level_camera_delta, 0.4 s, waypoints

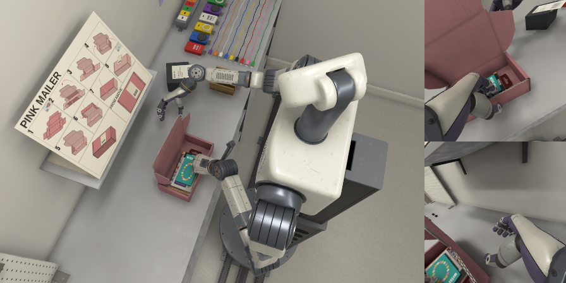R -163 1224 670, -6 64 -76, -100 0 8, 57, tips 15 11 124, 21 83 125, 4 82 125, -13 83 122, -27 86 109. L -13 1307 496, 8 98 19, 92 0 -39, 14, tips 15 -33 124, 21 -61 125, 4 -62 125, -12 -62 121, -27 -62 109. Base. Camera 2122, 1 91 42, 100 -1 0

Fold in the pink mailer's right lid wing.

R500500500500500500499t500500500i500500500m500500500r500500500l500499500 L500500500500500500487t500494500i500506500m500508500r500506500l500508500
